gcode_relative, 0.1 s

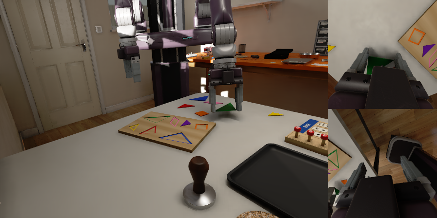R 368 -199 120, 0 0 -100, -93 -37 0, 94. L 607 103 40, 24 -2 -97, -11 -99 0, 70. Camera 1194 -121 277, -93 4 -35, 7 99 -8

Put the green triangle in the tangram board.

T2 G91 G1 X-2.5 Y-20.7 Z3.0 A-0.2 B0.0 C-3.6 S65.4
